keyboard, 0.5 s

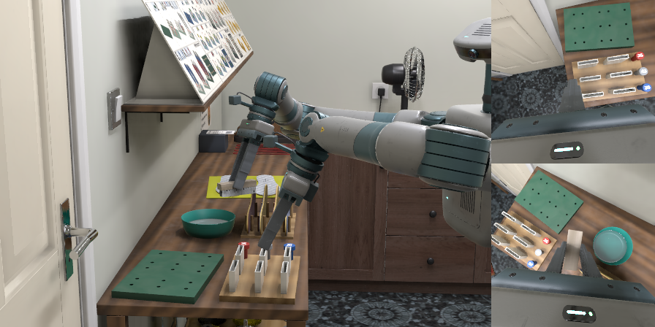R -27 468 1826, -35 91 -24, -32 12 94, 33. L 38 500 1464, -43 90 5, 12 0 99, 0. Base. Camera 1446, 0 22 98, 100 1 0

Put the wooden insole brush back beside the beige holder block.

R> a3 f103 s27 i6 e14 j2 x33
